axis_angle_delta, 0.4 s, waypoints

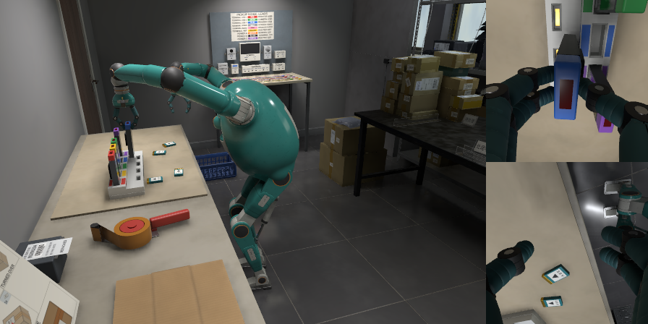R 378 -266 155, 2 10 -99, -100 9 -1, 65, tips 0 -42 145, 12 41 147, -12 41 147. L 562 198 212, 0 -2 -100, 99 15 0, 15, tips 0 16 144, 12 -16 146, -12 -16 146. Base. Camera 160 1725 637, -6 -92 -38, -100 8 -3

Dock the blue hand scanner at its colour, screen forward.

right position: -1.5 -2.8 -1.5; rotation: -0.99 0.10 -0.13 5.6; gripper: 6.7; thumb: 0.0 0.0 0.0; index: 0.0 0.0 0.0; middle: 0.0 0.0 0.0
left position: 0.1 0.4 0.0; rotation: 0.48 0.04 0.88 2.6; gripper: 0.0; thumb: 0.0 -2.8 -1.5; index: 0.0 2.2 -1.0; middle: 0.0 2.3 -1.1
base: 0.0 0.0 0.0
